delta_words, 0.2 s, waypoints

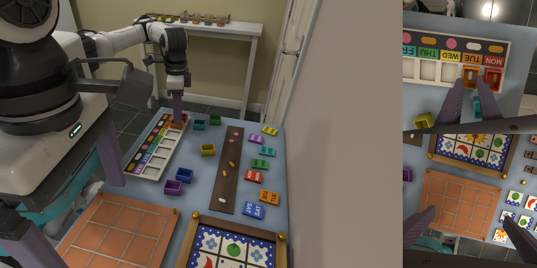R -134 281 168, 0 100 0, -14 0 -99, 128. L -68 451 661, 0 100 0, -2 0 100, 25. Base. Camera 504, 2 62 78, 100 -3 0

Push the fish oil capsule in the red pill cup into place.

R right 0 L right 4 down 1 away 37 cw 8 B500500500
